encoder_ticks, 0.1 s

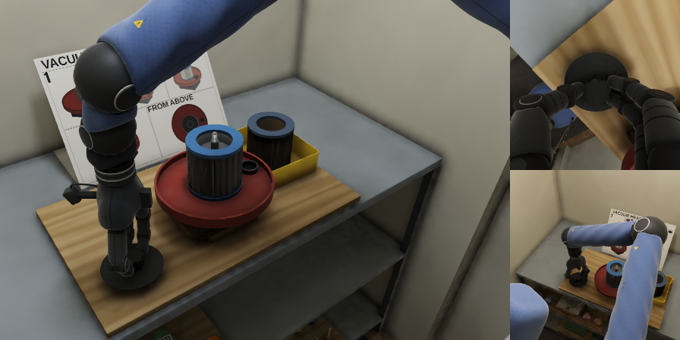R joints 111 -4 -120 95 -57 19 -134, 682 207 65, -1 0 -100, 80 -60 -1, 33, tips 0 -27 175, 15 28 177, -15 28 177. Torso joints 616. Base. Camera 116 386 679, 63 -50 -59, -59 -80 5
3314,2006,681,3131,1403,2262,521,33,0,-27,175,15,28,177,-15,28,177,616,0,0,2048

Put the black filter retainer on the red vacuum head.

3352,2012,695,3138,1393,2298,522,18,0,-1,164,15,6,170,-15,6,170,616,0,0,2048
